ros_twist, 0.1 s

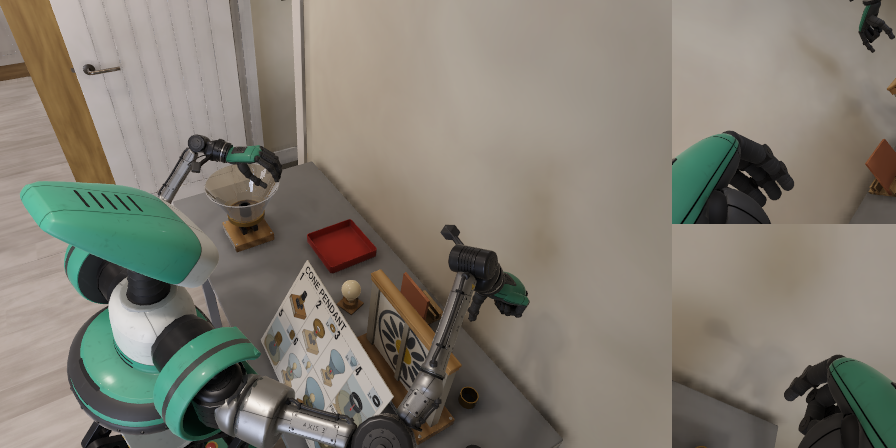R 549 -439 376, 0 1 -100, 92 -40 0, 50, tips 15 3 124, 15 92 126, 6 44 74, -10 40 66, -22 39 60. L 508 263 338, 37 -52 -77, -45 63 -63, 35, tips 15 -22 124, 21 -72 125, 4 -72 125, -12 -72 121, -28 -75 109. Base. Camera -108 -649 1141, 52 54 -66, 73 -68 2

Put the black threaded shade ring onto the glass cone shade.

right_twist: {linear: {x: -0.110, y: -0.161, z: -0.111}, angular: {x: -0.01, y: -0.01, z: 0.42}}
right_gripper: {position: 0.049}
right_thumb: {thumb_x: 0.000, thumb_y: 0.000, thumb_z: 0.000}
right_index: {index_x: 0.000, index_y: 0.000, index_z: 0.000}
right_middle: {middle_x: 0.000, middle_y: 0.000, middle_z: 0.000}
right_ring: {ring_x: 0.000, ring_y: 0.000, ring_z: 0.000}
right_little: {little_x: 0.000, little_y: 0.000, little_z: 0.000}
left_twist: {linear: {x: 0.000, y: 0.000, z: 0.000}, angular: {x: 0.00, y: 0.00, z: 0.00}}
left_gripper: {position: 0.035}
left_thumb: {thumb_x: 0.000, thumb_y: 0.000, thumb_z: 0.000}
left_index: {index_x: 0.000, index_y: 0.000, index_z: 0.000}
left_middle: {middle_x: 0.000, middle_y: 0.000, middle_z: 0.000}
left_ring: {ring_x: 0.000, ring_y: 0.000, ring_z: 0.000}
left_little: {little_x: 0.000, little_y: 0.000, little_z: 0.000}
cmd_vel: {linear: {x: 0.000, y: 0.000}, angular: {z: 0.00}}
